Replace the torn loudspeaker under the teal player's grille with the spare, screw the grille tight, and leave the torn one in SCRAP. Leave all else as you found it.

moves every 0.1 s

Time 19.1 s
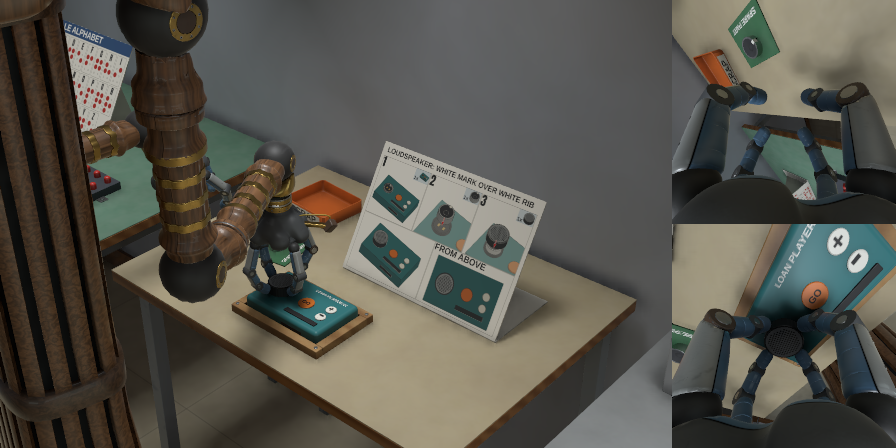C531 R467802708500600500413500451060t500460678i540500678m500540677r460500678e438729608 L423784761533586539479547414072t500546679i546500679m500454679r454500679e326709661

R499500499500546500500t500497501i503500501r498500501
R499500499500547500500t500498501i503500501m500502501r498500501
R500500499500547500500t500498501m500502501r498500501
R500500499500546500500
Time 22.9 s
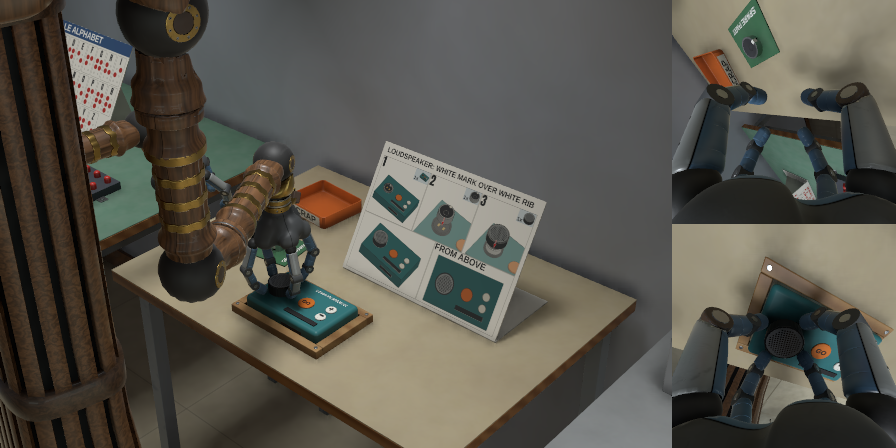C531 R467802708500600500546500411067t500457679i543500678m500544679r456500679e438729608 L423784761533586539479547414072t500546679i546500679m500454679r454500679e326709661

hold
R500499499500499500500t500505500m500496500r504500500
R499499499500498500500t500504500i496500500m500496500r504500500
R499499499500495500500m500496500r504500500
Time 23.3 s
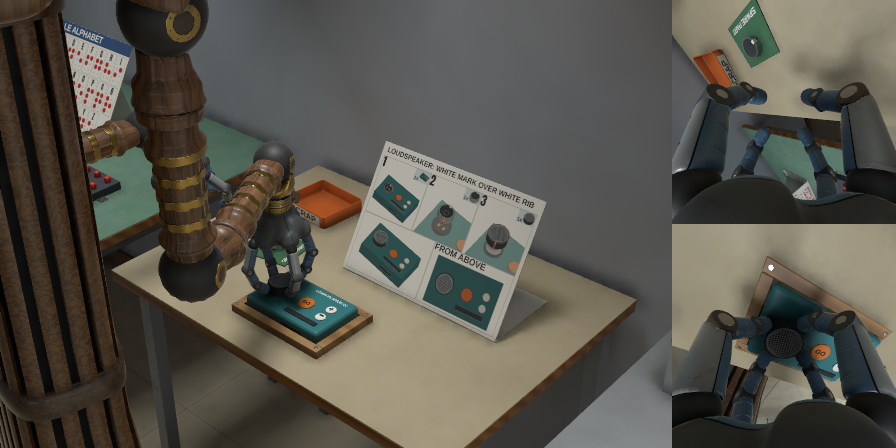C531 R467802708500600500549500413056t500463679i538500678m500539679r461500679e438729608 L423784761533586539479547414072t500546679i546500679m500454679r454500679e326709661

R500499499500485500500t500502499i499500499m500498499r502500499
R500500498500475500500t500507497i492500496m500491496r509500496
R500500498500465500500t500512495i485500494m500484493r516500493
R500499499500457500500t500514494i482500493m500482492r518500492
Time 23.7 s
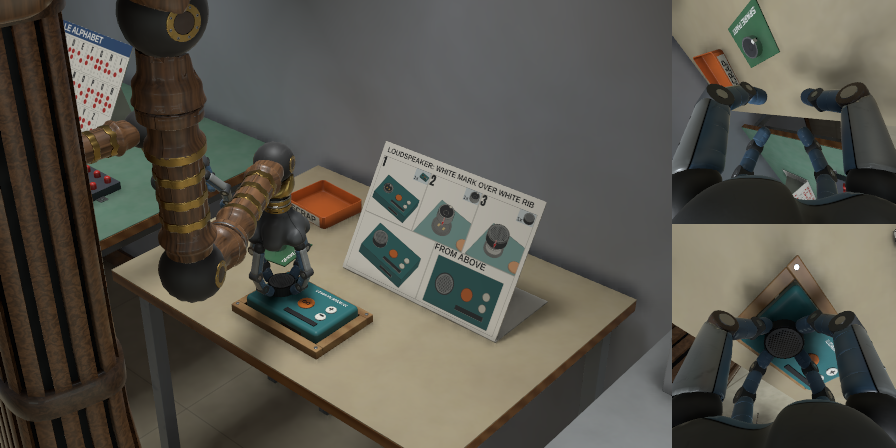C531 R467802708500600500581500442053t500464678i536500677m500537678r464500678e438729608 L423784761533586539479547414072t500546679i546500679m500454679r454500679e326709661

R500499499500454500500i482500492m500482492r518500492
R500498499500454500500i483500493
R500498499500455500500
R500498499500455500500
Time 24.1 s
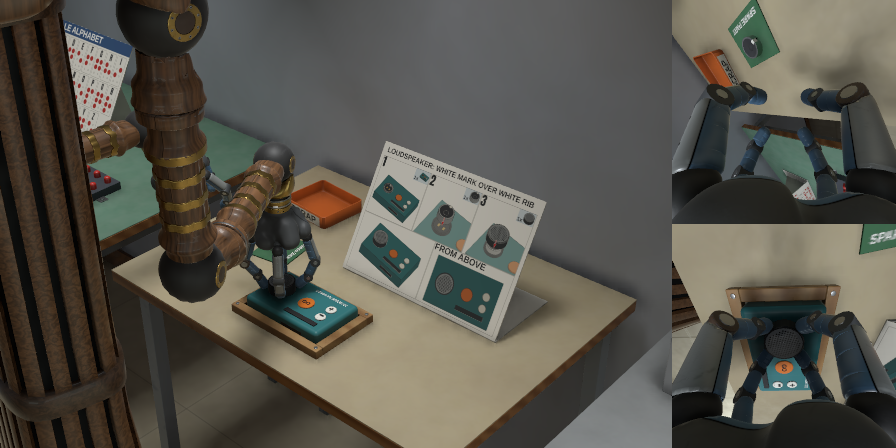C531 R467802708500600500600500508053t500464678i536500677m500537677r464500677e438729608 L423784761533586539479547414072t500546679i546500679m500454679r454500679e326709661

R500498499500454500500
R500498499500454500500
R499498499500454500500
R499498499500455500500
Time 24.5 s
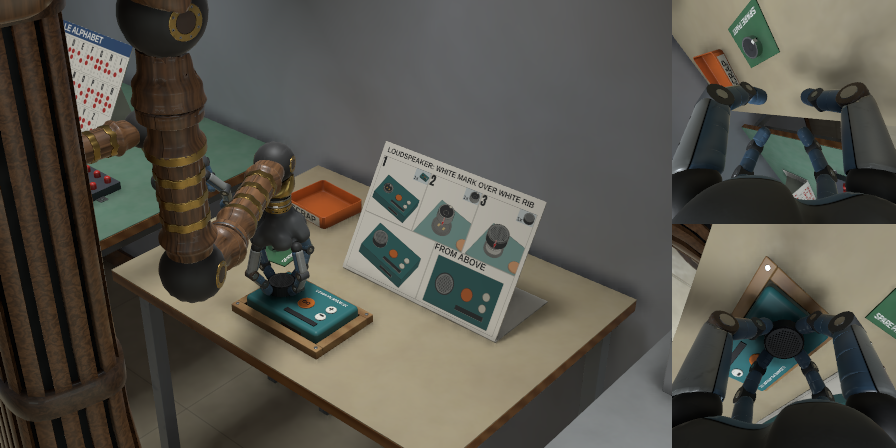C531 R467802708500600500570500571053t500464678i536500677m499537677r464500677e438729608 L423784761533586539479547414072t500546679i546500679m500454679r454500679e326709661

R500498499500455500500i484499493m501483493
R500499499500454500500
R499499499500454500500
R499498499500454500500
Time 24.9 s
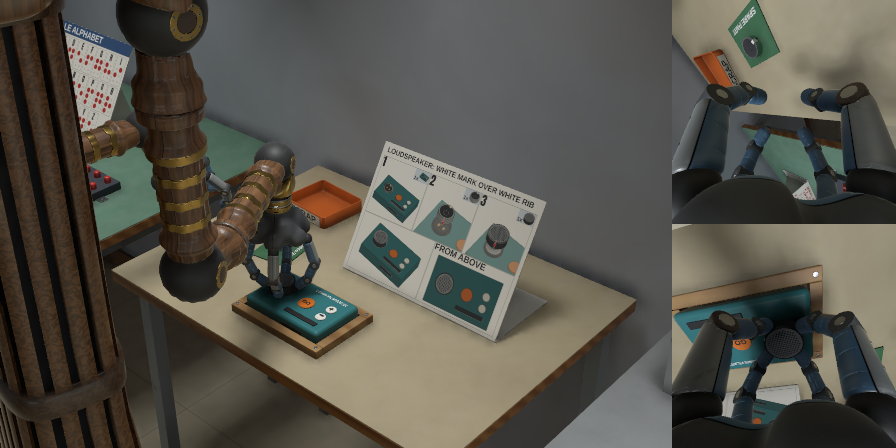C531 R467802708500600500507500600053t500464678i536500677m500537677r464500677e438729608 L423784761533586539479547414072t500546679i546500679m500454679r454500679e326709661

R499498499500455500500
R500498499500455500500
R500498499500454500500
R499498499501454500500
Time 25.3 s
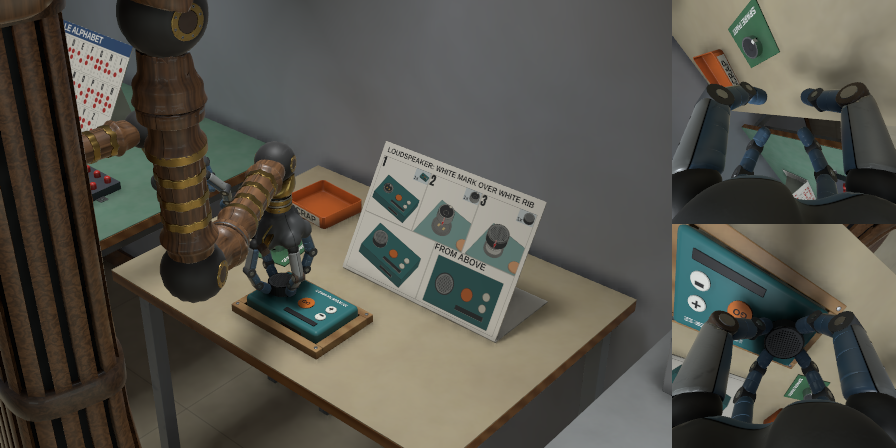C531 R467802708500600500441500581053t500464678i536500677m500537677r464500677e438729608 L423784761533586539479547414072t500546679i546500679m500454679r454500679e326709661

R499498499501455500500
R499499499500455499500
R500499499500454499500
R500498499500454500500
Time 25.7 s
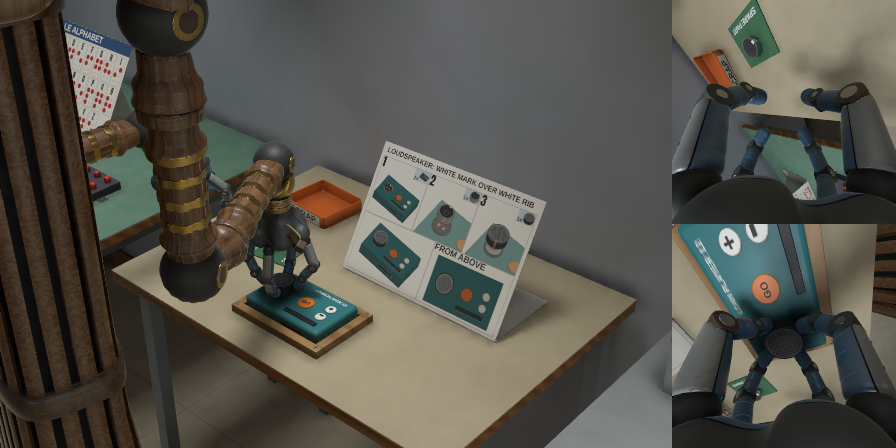C531 R467802708500600500403500523052t500464678i536500677m500537677r464500677e438729608 L423784761533586539479547414072t500546679i546500679m500454679r454500679e326709661

R500498499500455500500
R499498499500455500500
R499498499500454500500
R500498499500458500500
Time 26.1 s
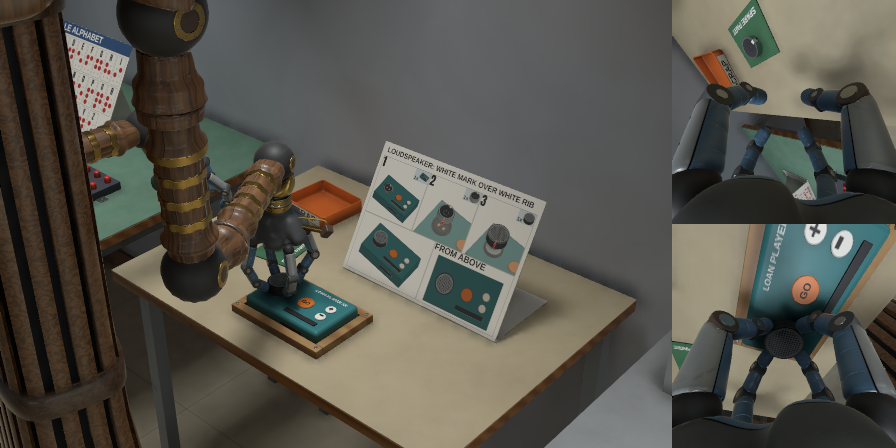C531 R467802708500600500411500455052t500464678i536500677m500537677r464500677e439729608 L423784761533586539479547414072t500546679i546500679m500454679r454500679e326709661

R500498499500465500500
R500499499501475500500
R499499499501485500500
R499498498500493500500
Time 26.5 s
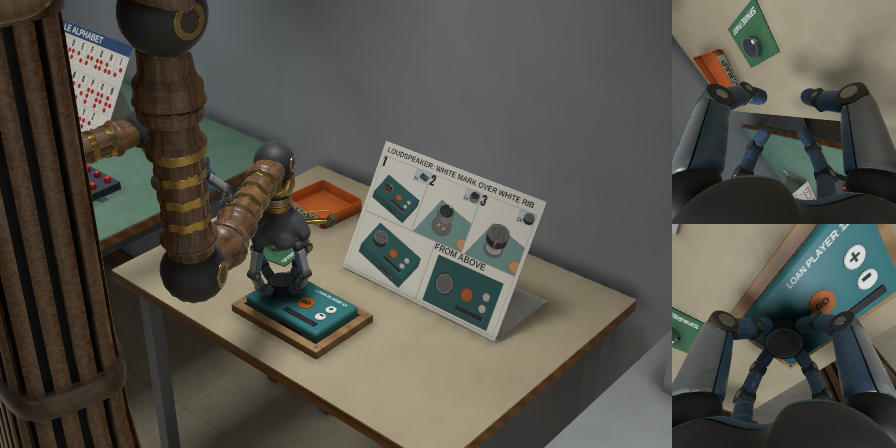C531 R467802708500600500430500428052t500464678i536500677m500537677r464500677e438729608 L423784761533586539479547414072t500546679i546500679m500454679r454500679e326709661

hold
Ri484498493m501483493r517500493
hold
R500499499
hold
Rt500509496i489499496m501489496r511500496
Rt500502499i497500499m500497499r503500499
Rt500499500i501500500m500501500r499500500
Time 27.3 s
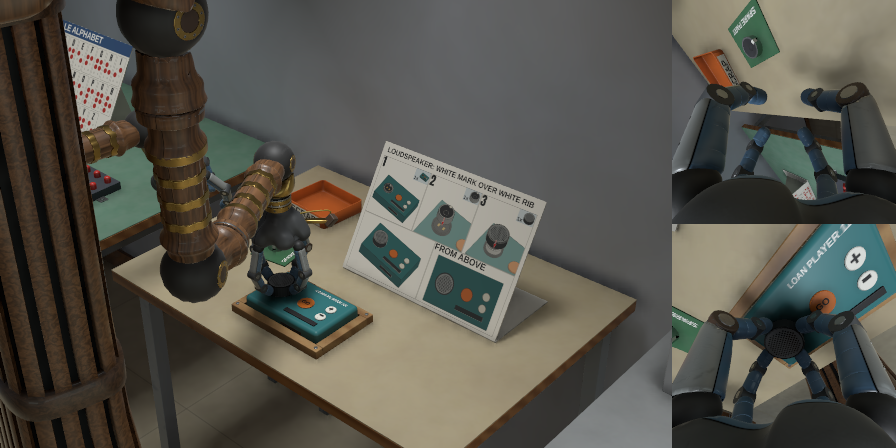C531 R467802708500600500431500428054t500464678i537500678m500538678r463500678e438729608 L423784761533586539479547414072t500546679i546500679m500454679r454500679e326709661

R500499499500501500500t500499500i501500500m500501500r499500500
R500499499500504500500t500498500i502500500m500501500r498500500
R499499499500511500500t500498500i502500500m500502500r498500500
R499499499500521500500t500496500i503500500m500503500r497500500
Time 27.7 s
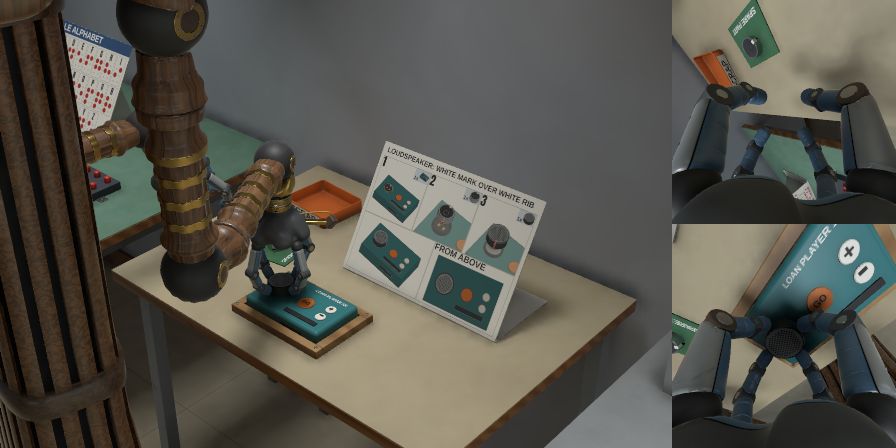C531 R467802708500600500422500437059t500461678i539500678m500540678r460500678e439729608 L423784761533586539479547414072t500546679i546500679m500454679r454500679e326709661

R500500499500533500500t500497500i501500500r498500500
R500500499500542500500t500497500i502500500m500502500r498500500
R499499499500546500500t500498500i503500500m500502500r498500500
R499499499500547500500i503500501r498500501
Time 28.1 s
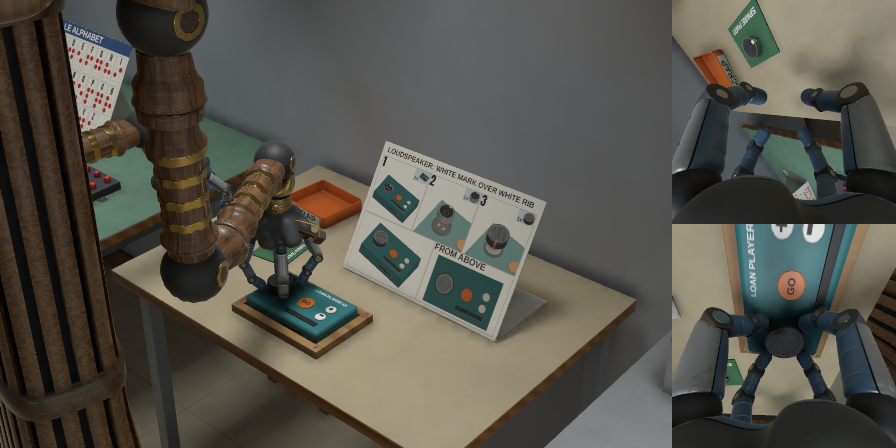C531 R467802708500600500400500497066t500457679i542500678m500543678r458500678e439729608 L423784761533586539479547414072t500546679i546500679m500454679r454500679e326709661

R500500499500547500500t500499500m500501501
R500500499500547500500
R500499499500546500500t500499500
R500499499500546500500r499500500
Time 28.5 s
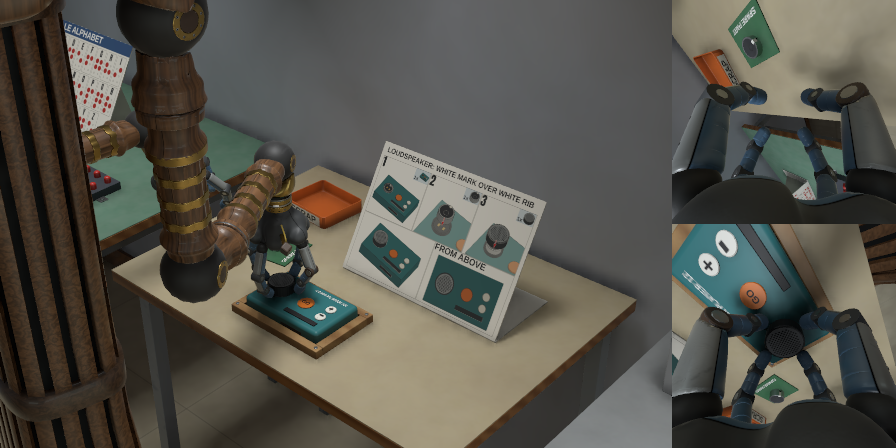C531 R467802708500600500423500564068t500456679i544500679m500544679r457500679e438729608 L423784761533586539479547414072t500546679i546500679m500454679r454500679e326709661

R499500499500547500500
R499500499500547500500
R499499499500546500500
R500499499500546500500
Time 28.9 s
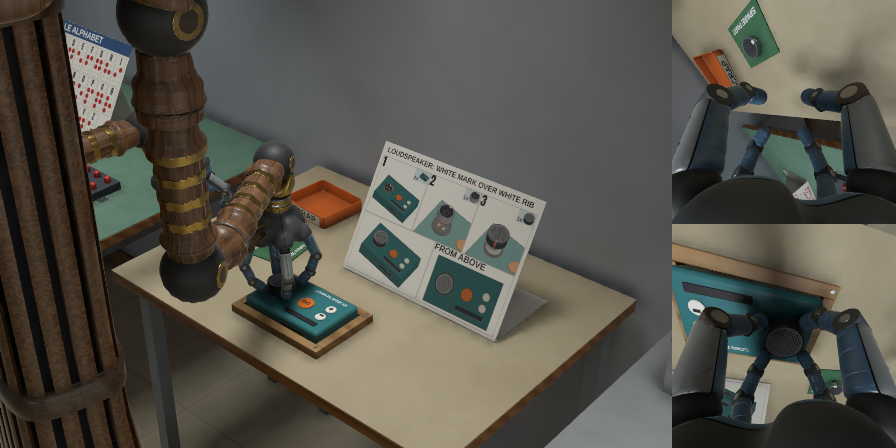C531 R467802708500600500485500599068t500456679i544500679m500544679r456501679e438729608 L423784761533586539479547414072t500546679i546500679m500454679r454500679e326709661

R500499499500546500500
R500499499500546500500
R500500499500547500500
R500500499500547500500
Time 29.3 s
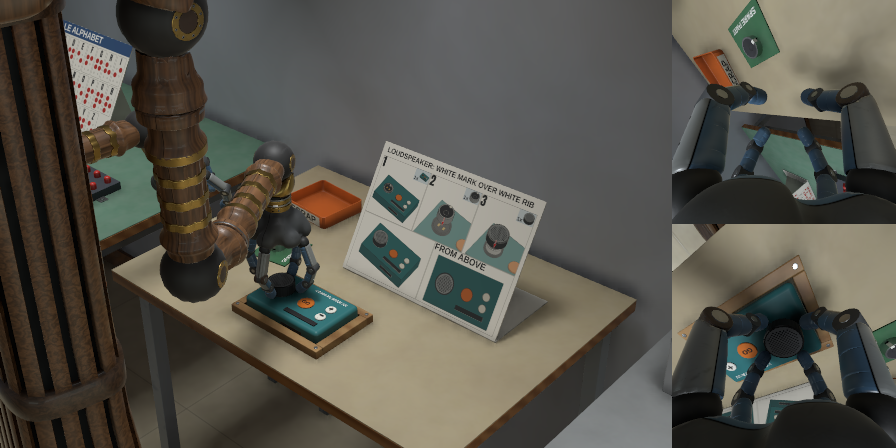C531 R467802708500600500554500584068t500456679i544500679m500544679r456500679e438729608 L423784761533586539479547414072t500546679i546500679m500454679r454500679e326709661

R499499499500546500500
R499499499501546500500
R500499499501546500500
R500500499500546500500
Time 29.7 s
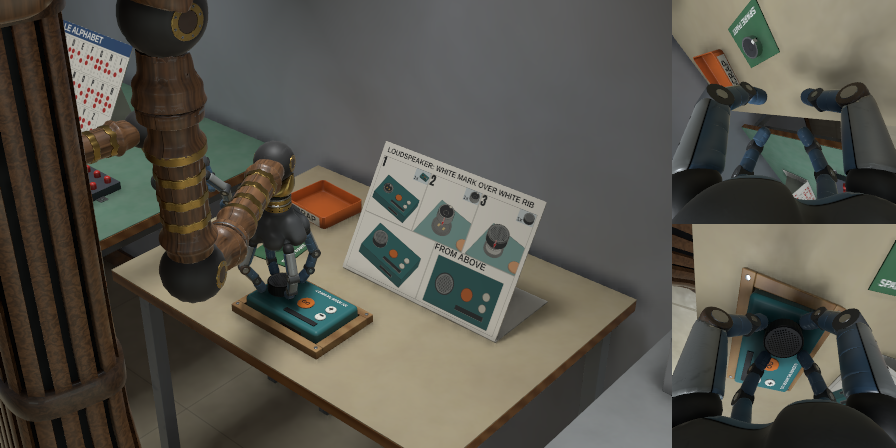C531 R467802708500600500596500528068t500456679i544500679m500544679r456501679e438729608 L423784761533586539479547414072t500546679i546500679m500454679r454500679e326709661

R499500499500547500500
R499499499500547500500
R500499499500546500500
R500499499500546500500
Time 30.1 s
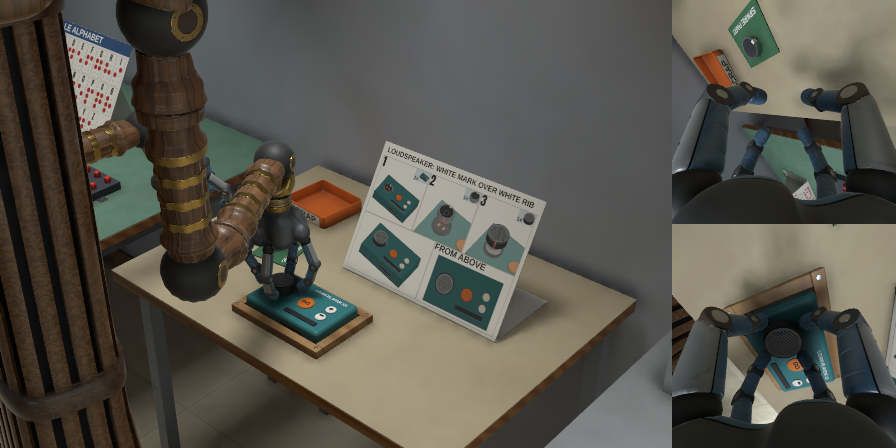C531 R467802708500600499591500458068t500456679i544500679m500544679r456501679e438729608 L423784761533586539479547414072t500546679i546500679m500454679r454500679e326709661

R499500499500546500500
R500499499500541500500
R500499499501533500500
R500499499501523499500
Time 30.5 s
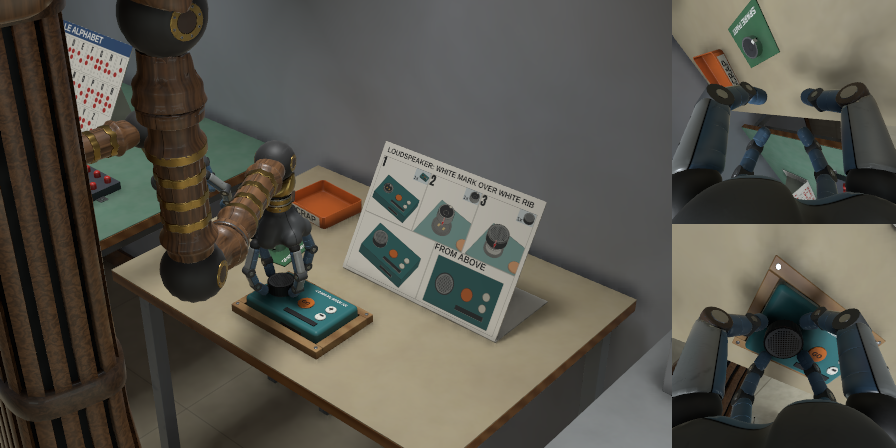C531 R467802708500600500553500415068t500456679i544500679m500544679r456500679e438729608 L423784761533586539479547414072t500546679i546500679m500454679r454500679e326709661

R499500498500513499500
R499500499500506500500
hold
hold
hold
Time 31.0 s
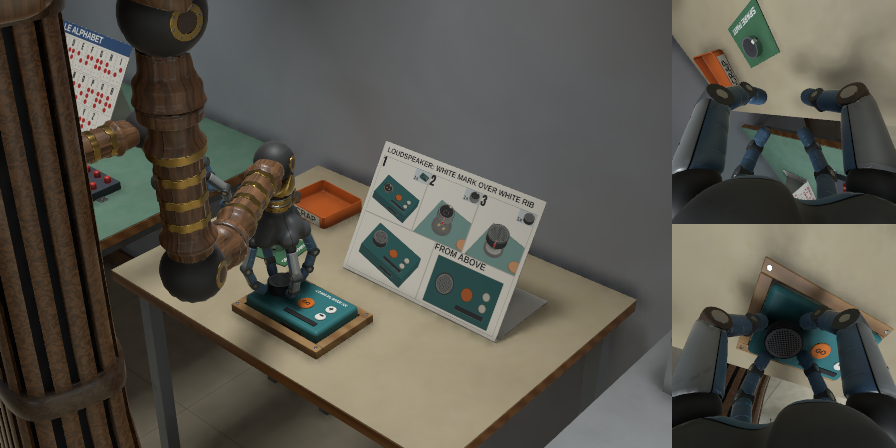C531 R467802708500600500545500411068t500456679i544500679m500544679r456500679e438729608 L423784761533586539479547414072t500546679i546500679m500454679r454500679e326709661

R500499499500499500500t500504500i495500500m500494500r505500500
hold
Rt500504500i495500500m500494500r505499500
R499500499500499500500t500504500i495500500m500496500r505499500
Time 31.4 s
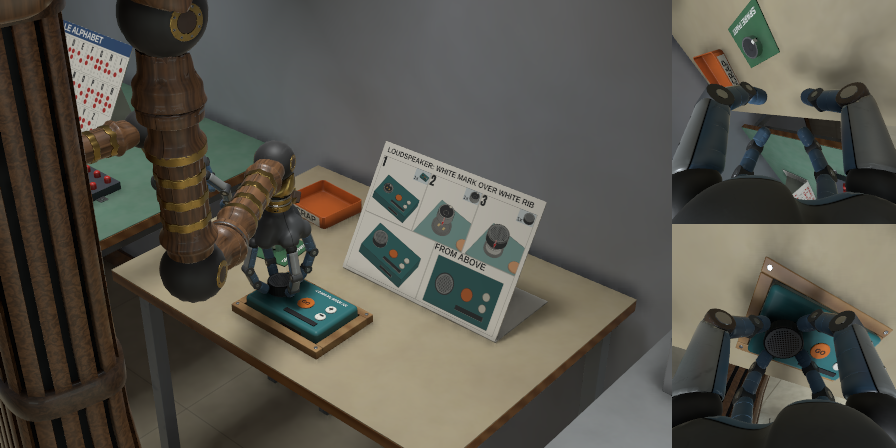C531 R467802708500600500546500411058t500461678i538500679m500538679r460500679e438729608 L423784761533586539479547414072t500546679i546500679m500454679r454500679e326709661

R499500499500498500500t500504500i497500500m500499499
R499499499500495500500t500503499i495500498m500492497r507500497
R500499499500485500500t500507497i487500495m500484494r514500494
R500499499500474500500t500510495i483500492m500480492r518500492
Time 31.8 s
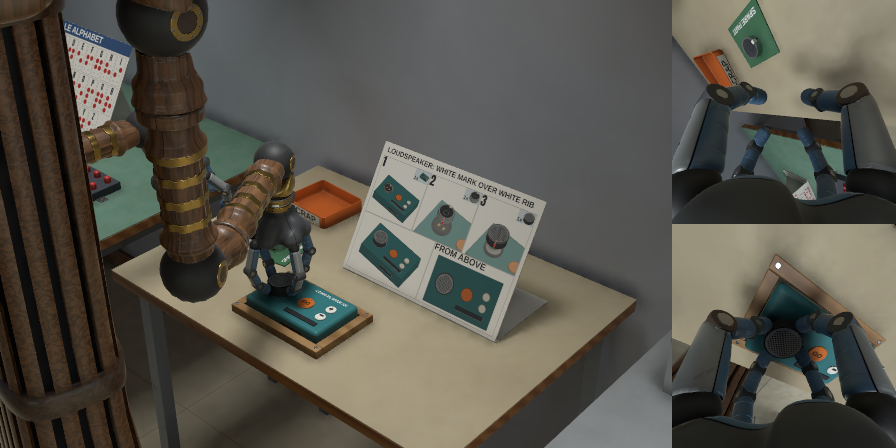C531 R467802708500600499561500421054t500463678i536500678m500536679r463499679e438729608 L423784761533586539479547414072t500546679i546500679m500454679r454500679e326709661

R500499499500464500500i484500493m500482493r517501493
R500499499501458500500
R499498499501455500500t500511495i483501492m500481491r518501492
R499499499500454500500t500512495i482501492m500480491r519501491
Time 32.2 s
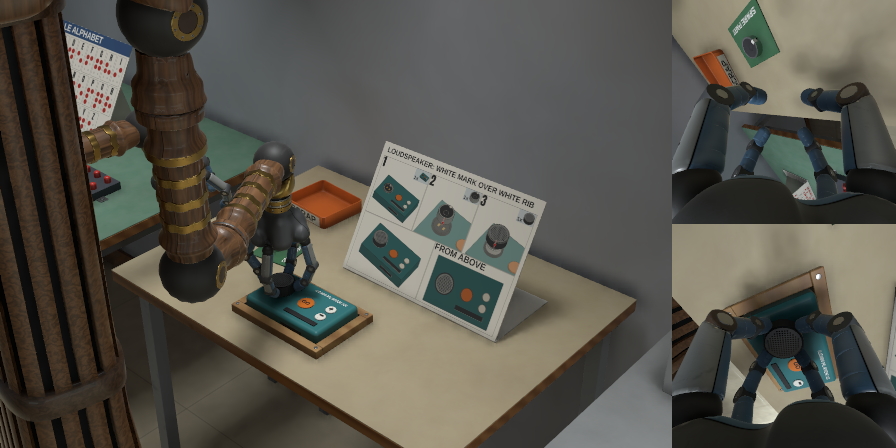C531 R467802708500600500596500473053t500463678i536499678m501536678r463499678e438729608 L423784761533586539479547414072t500546679i546500679m500454679r454500679e326709661

R499499499500454500500
R500498499500455500500i481501492r520501492
R500498499500455500500i481501491r520501491
R500498499500454500500t500513495
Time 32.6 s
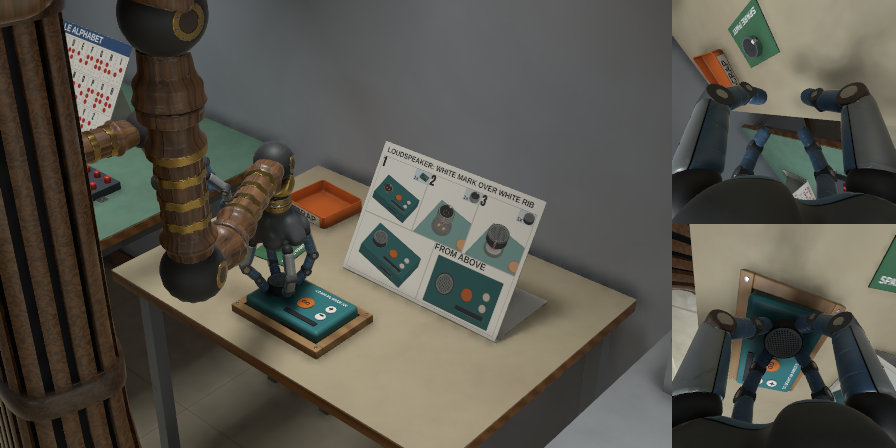C531 R467802708500600500591500542053t500463678i536499678m501536678r463499678e438729608 L423784761533586539479547414072t500546679i546500679m500454679r454500679e326709661

R500498499500454500500
R500498499500455500500
R500498499500455500500
R500499499500454500500
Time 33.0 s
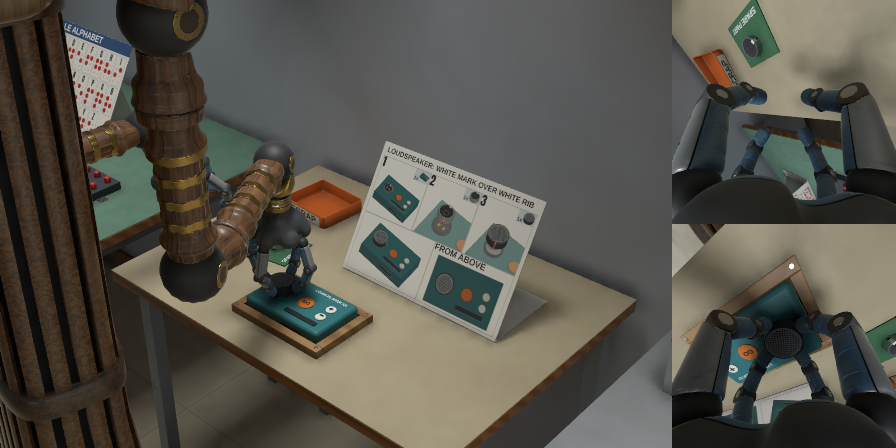C531 R467802708500600500542500591053t500463678i536499678m501536678r463499678e438729608 L423784761533586539479547414072t500546679i546500679m500454679r454500679e326709661

R500499499500454500500t500512495i481501492r519501492
R500498499500454500500
R500498499500455500500
R500499499500455500500i482501492m499481492r518501492
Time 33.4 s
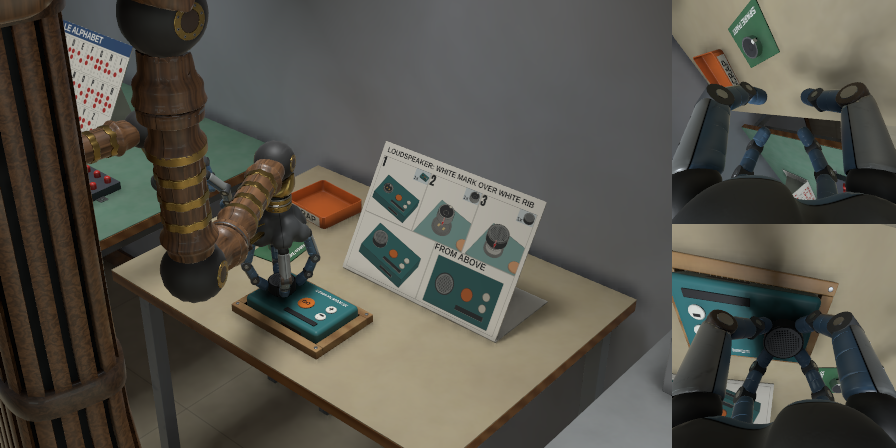C531 R467802708500600500473500596053t500463678i536499678m501536678r463500678e438729608 L423784761533586539479547414072t500546679i546500679m500454679r454500679e326709661

R500498498500454500500
R500498498500454500500
R499499499500455500500
R499499499500455499500
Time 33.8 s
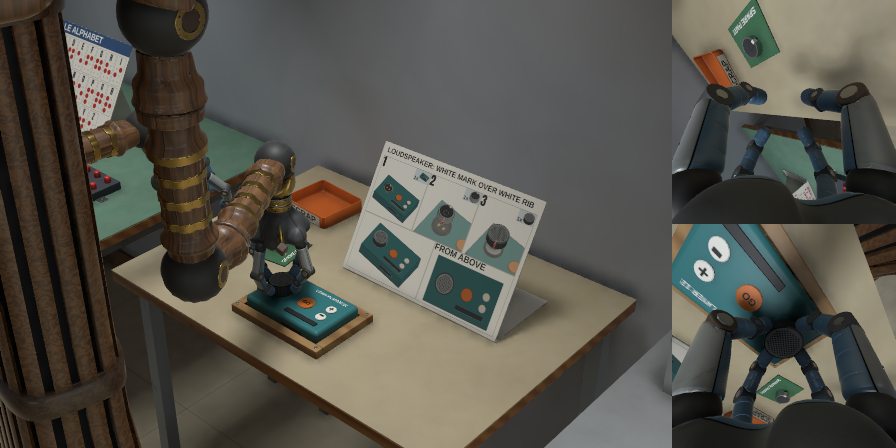C531 R467802708500600500417500556053t500463678i536500678m501536679r463500678e439729608 L423784761533586539479547414072t500546679i546500679m500454679r454500679e326709661

R500498499500454499500
R500498499500454500500
R500499499500454500500
R499499499500454500500
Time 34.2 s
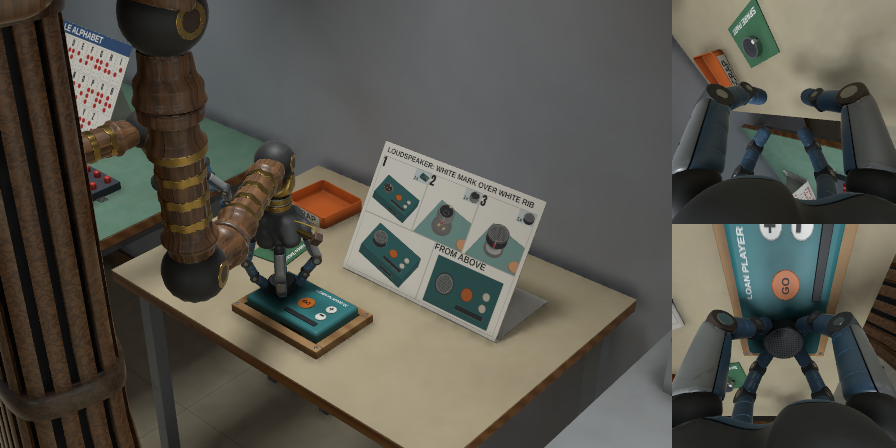C531 R467802708500600500401500488053t500463678i536500678m501536679r463500678e439729608 L423784761533586539479547414072t500546679i546500679m500454679r454500679e326709661

R499498499500455500500
R499498499501459500500
R499499499501465500500
R499499499500475500500
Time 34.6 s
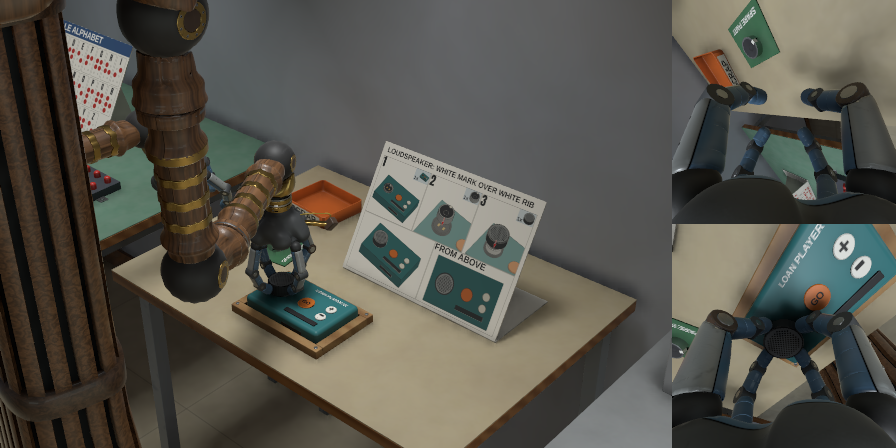C531 R467802708500600500424500435053t500463678i536499678m501536679r463500678e439729608 L423784761533586539479547414072t500546679i546500679m500454679r454500679e326709661

R499498499500485500500
R499499499500493500500
hold
Rt500511495r517500493
hold
Rt500510496i484501493m499483493r516500494
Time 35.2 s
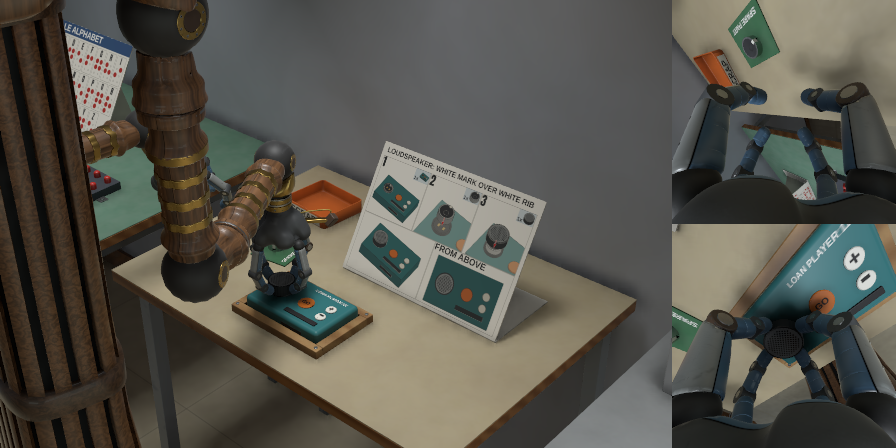C531 R467802708500600500430499428055t500462678i537499678m501537679r462500678e439729608 L423784761533586539479547414072t500546679i546500679m500454679r454500679e326709661

Rt500505498i493500497m499492497r507500497
Rt500499500i501500500m500501500r500501500
Rr499500500
R500499499500501500500t500499500i501500500m500501500r499500500
R500499499500507500500t500498500i501500500m500502500r498500500
R499499499500515500500t500496500i503500500m500504500r496500500
R499499499500527500500t500497500i503500500
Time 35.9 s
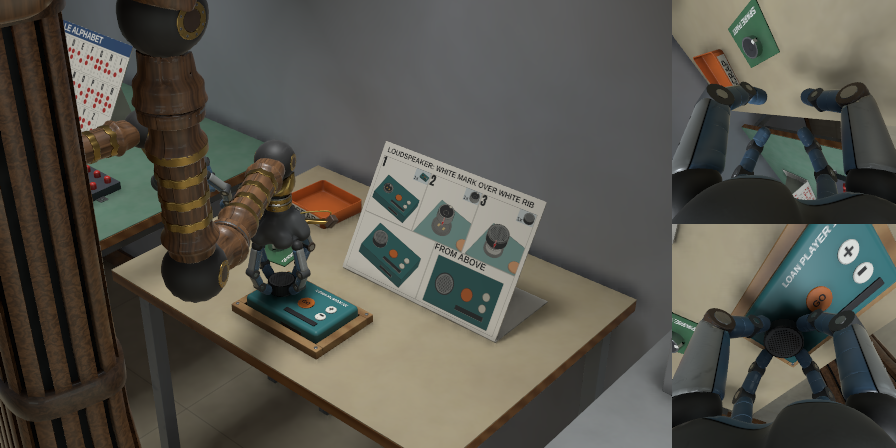C531 R467801708500600500423499437060t500459678i539499679m501539679r460500679e439729608 L423784761533586539479547414072t500546679i546500679m500454679r454500679e326709661

R500500499500539500500i504500500m500504500r497500500
R500500499500546499500t500499500m499503500
R500499499500547499500i502501500r499500500
R500499499500546500500t500499501r499500500
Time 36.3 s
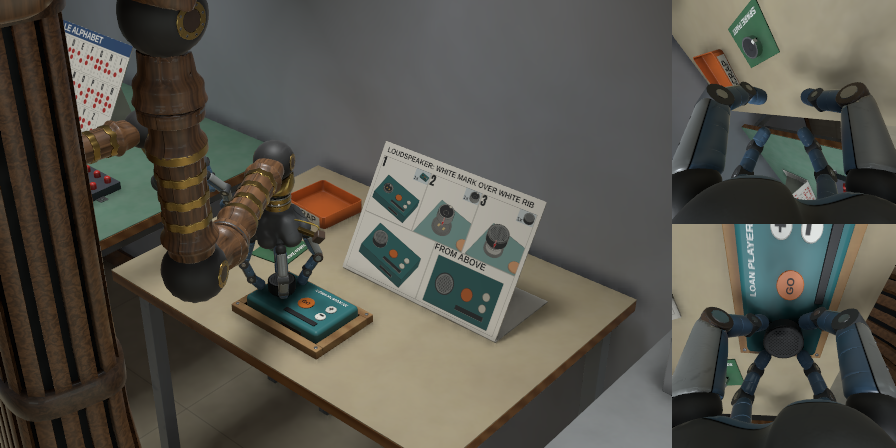C531 R467801708500600500400500497067t500457678i543500679m500543679r457500679e439729608 L423784761533586539479547414072t500546679i546500679m500454679r454500679e326709661

R500500499500546500500i501500500
R500500499500547500500i501500500
R499499499501547500500
R499499499500546500500
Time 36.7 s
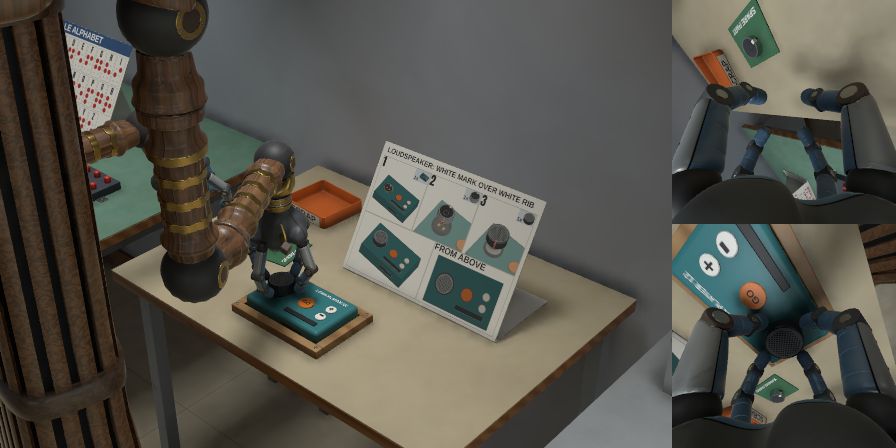C531 R467801708500600500423500564068t500456679i544500679m500544679r456500679e438729608 L423784761533586539479547414072t500546679i546500679m500454679r454500679e326709661

R499499499500546500500
R500499499500547500500
R500500499500547500500
R500500499500546500500
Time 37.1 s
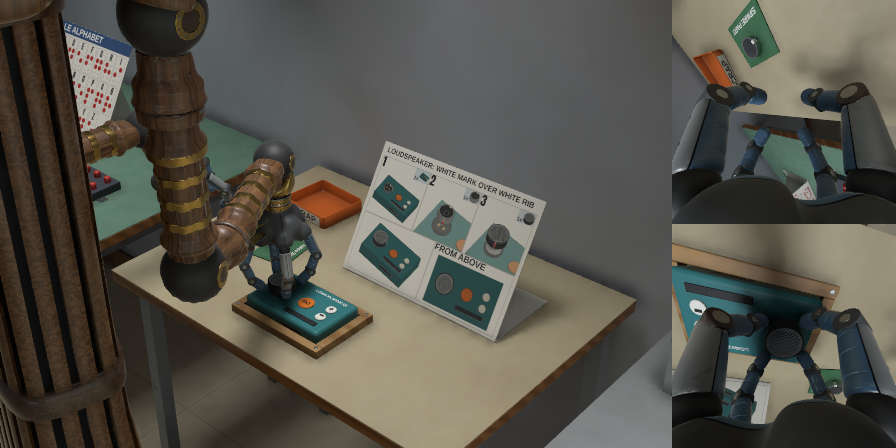C531 R467801708500600500485500599068t500456679i544500679m500544679r456500679e439729608 L423784761533586539479547414072t500546679i546500679m500454679r454500679e326709661

R500499499500546500500
R500499499500546500500
R499499499501546500500
R499500499501547500500
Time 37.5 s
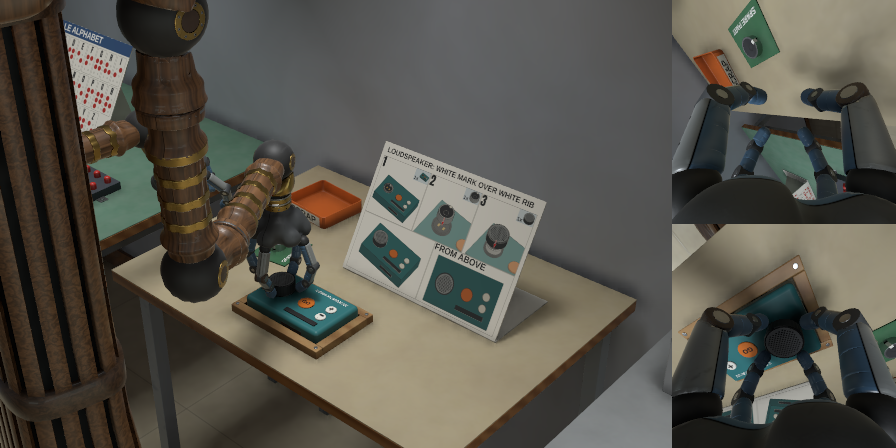C531 R467801708500600500553500585068t500456679i544500679m500544679r456500679e438729608 L423784761533586539479547414072t500546679i546500679m500454679r454500679e326709661

R500500499500547500500
R500499499500546500500
R499499499500546500500
R499500499500546500500
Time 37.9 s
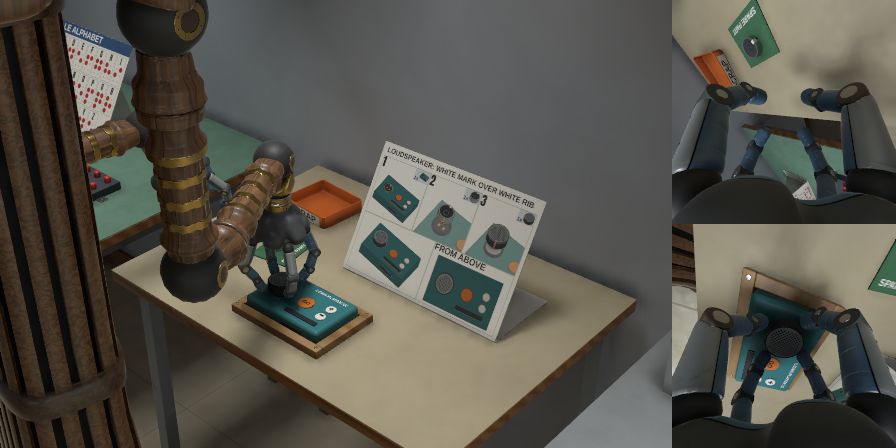C531 R467801708500600500596500528068t500456679i544500679m500544679r456500679e439729608 L423784761533586539479547414072t500546679i546500679m500454679r454500679e326709661

R500500499500546500500
R500499499501547500500
R500499499501547500500
R499499499500546500500
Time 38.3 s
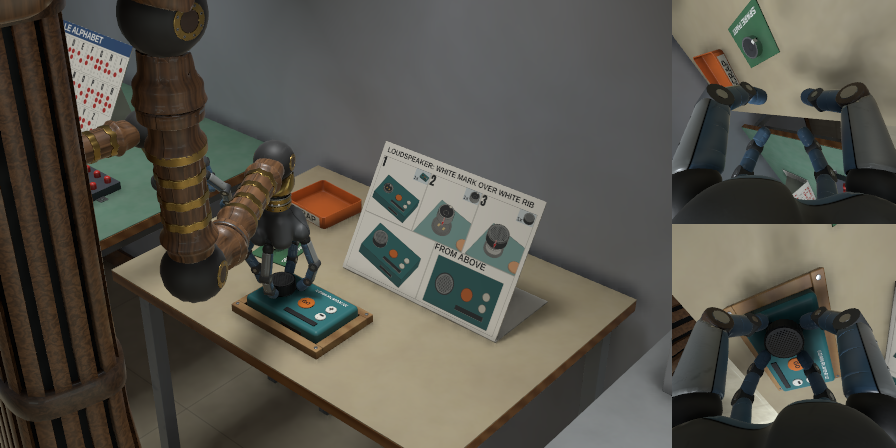C531 R467801708500600500591500458068t500456679i544500679m500544679r456500679e438729608 L423784761533586539479547414072t500546679i546500679m500454679r454500679e326709661

R500499499500543500500
R500500499500538500500
R499500499500529500500
R499499499500518500500
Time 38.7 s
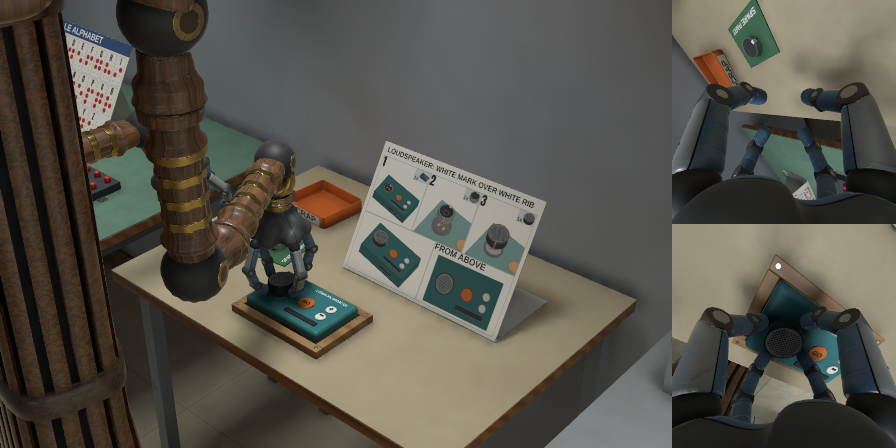C531 R467801708500600500553500415068t500456679i544500679m500544679r456500679e439729608 L423784761533586539479547414072t500546679i546500679m500454679r454500679e326709661

R499499499500509500500
hold
hold
Rt500503500i498500500m500497500r502500500
Rt500506500i496500500m500495500r505500500
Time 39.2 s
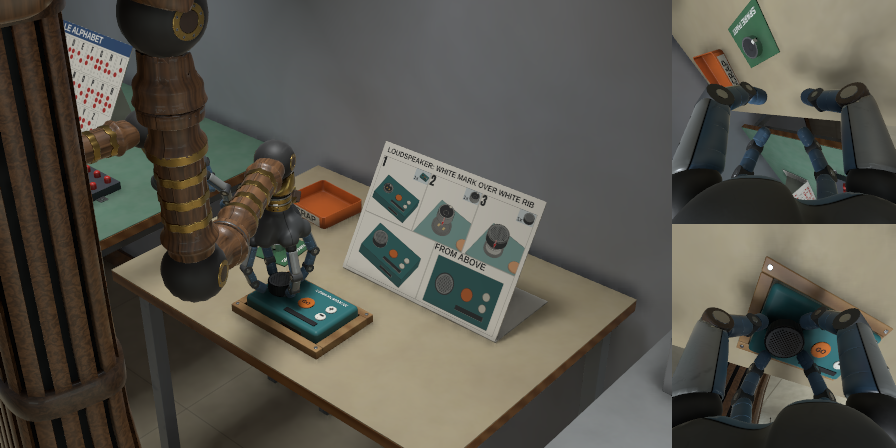C531 R467801708500600499546500411066t500457679i544500679m500543679r457500679e439729608 L423784761533586539479547414072t500546679i546500679m500454679r454500679e326709661

Ri496500500m500495500
R500500499500499500500t500505500i495500500m500494500r505500500
R500500499500497500500i495500500r504500500
R500499498501495500500t500503499i497500499m500496499r503500499
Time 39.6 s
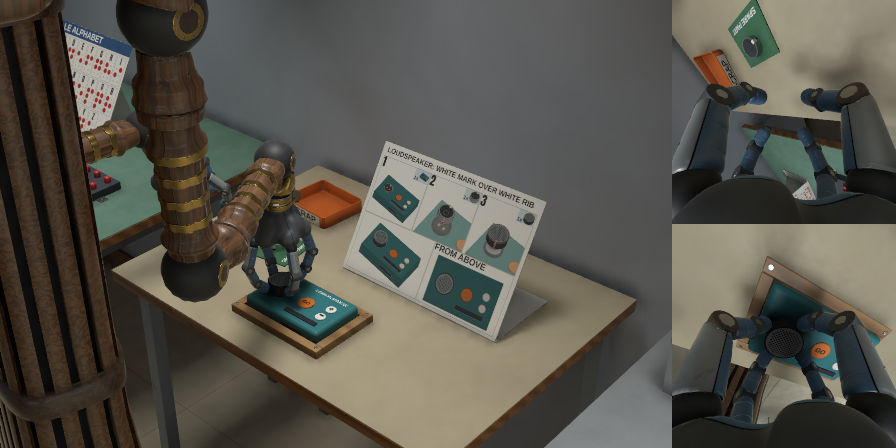C531 R467801708500600499548500412056t500462680i539500679m500538680r462500679e439729609 L423784761533586539479547414072t500546679i546500679m500454679r454500679e326709661

R500499498501486500500t500509496i490500496m501488495r511501496
R500500499500474499500t500513494i484500493m501482492r516501493
R500499499500464499500t500511496i487500495m501485494r513501495
R500499499500457500500t500509496i489500495m501487494r511500495
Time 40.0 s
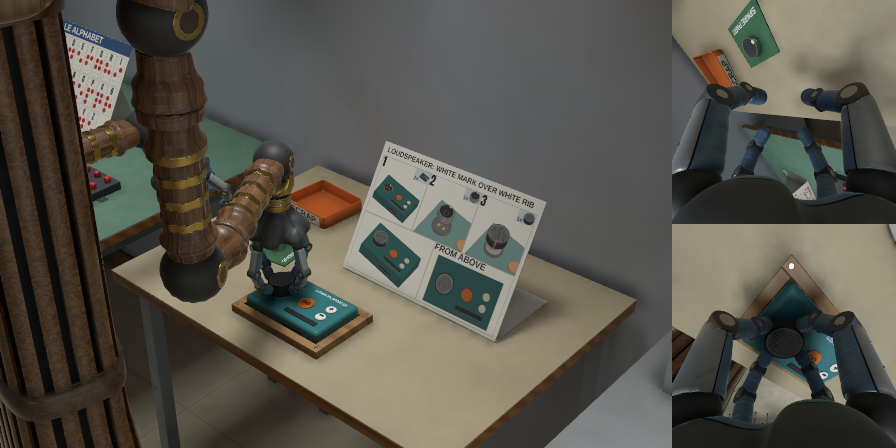C531 R467801708500600500576500435054t500464679i537500678m500537679r464500678e438729608 L423784761533586539479547414072t500546679i546500679m500454679r454500679e326709661

R500499499500454500500
R500499499500454500500i489500496r511500496
R500498499500454500500t500510496i488500495m501486494r512500495
R500498499500453500500t500512495i485500494m501483493r514500494
